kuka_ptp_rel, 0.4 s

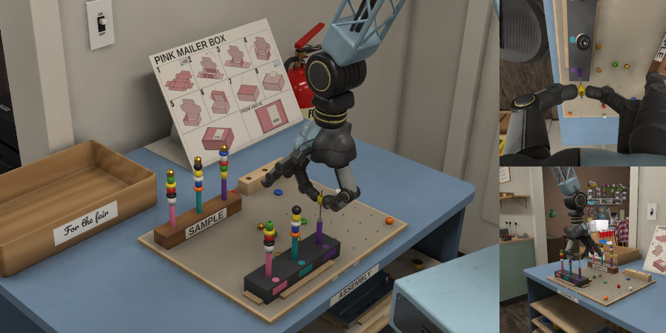R joints -3 28 5 126 -5 23 -6, 586 74 144, 5 2 -100, 95 31 6, 10, tips 0 -20 158, 30 114 166, 0 14 160, -30 111 168. Torso joints 617. Camera -453 796 919, 77 -42 -49, -47 -88 1

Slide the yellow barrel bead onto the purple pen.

PTP_REL {A1 -0.49, A2 3.05, A3 -0.62, A4 0.19, A5 -0.47, A6 -3.30, A7 0.38}
GRIP(0.0)
